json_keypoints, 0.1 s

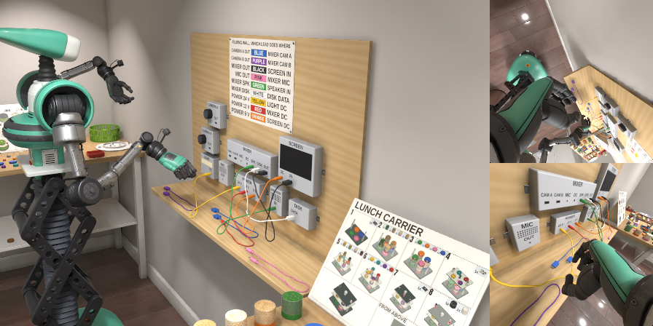R 442 -271 139, 45 2 -89, 38 -91 16, 16, tips 17 25 106, 17 69 108, 6 44 74, -10 40 66, -22 39 60. L 406 254 408, 35 -91 -20, -10 -25 96, 20, tips 15 -29 124, 21 -64 125, 4 -65 125, -12 -65 122, -28 -67 109. Base. Camera -345 -1966 737, 51 82 -28, 85 -52 1
{"right": {"points": [388.2, -273.7, 246.3, 434.9, -254.5, 136.0, 448.5, -287.1, 141.9], "thumb": [17.1, 25.4, 106.0], "index": [17.0, 68.8, 107.9], "middle": [6.3, 43.5, 74.2], "ring": [-9.9, 40.0, 65.8], "little": [-21.8, 38.8, 59.7]}, "left": {"points": [363.5, 363.4, 432.3, 404.0, 248.8, 427.0, 407.9, 258.9, 388.5], "thumb": [14.5, -29.2, 124.0], "index": [21.0, -63.9, 124.9], "middle": [4.1, -64.6, 125.1], "ring": [-12.5, -64.6, 121.7], "little": [-27.7, -67.4, 109.2]}, "base": [0.0, 0.0, 0.000]}

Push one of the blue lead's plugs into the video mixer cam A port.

{"right": {"points": [388.1, -310.3, 233.2, 432.3, -281.1, 124.1, 451.0, -311.2, 129.5], "thumb": [17.0, 25.2, 106.0], "index": [17.2, 68.3, 107.2], "middle": [6.3, 43.5, 74.3], "ring": [-9.9, 40.6, 65.2], "little": [-21.5, 38.8, 59.7]}, "left": {"points": [363.8, 363.0, 432.5, 404.2, 248.4, 427.1, 408.1, 258.6, 388.4], "thumb": [14.6, -29.0, 124.0], "index": [21.0, -64.0, 124.9], "little": [-27.6, -67.2, 109.2]}, "base": [0.0, -0.1, 0.000]}
